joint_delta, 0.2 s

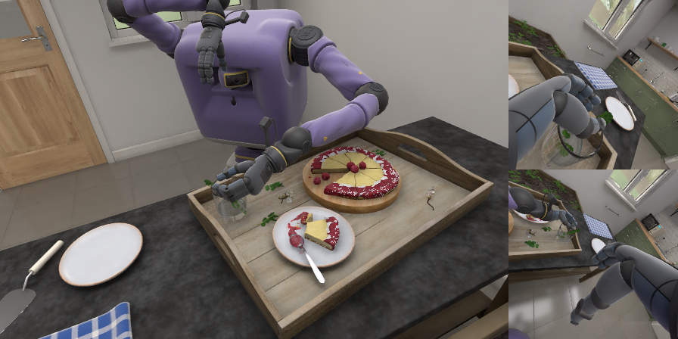R joints 135 2 -84 106 -92 97 -76, 408 68 270, 0 0 -100, 100 0 0, 83, tips 17 -11 104, 26 92 107, 7 92 107. L joints 73 51 -67 90 70 -16 89, 695 208 120, 29 -92 -27, -94 -33 13, 23, tips 17 -20 105, 26 -59 106, 7 -59 106. Torso joints 223. Camera 1155 507 522, -75 -35 -57, -37 92 -8

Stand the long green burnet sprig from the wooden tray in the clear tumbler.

L500500500499501500499501t500500500i500499500m500498501
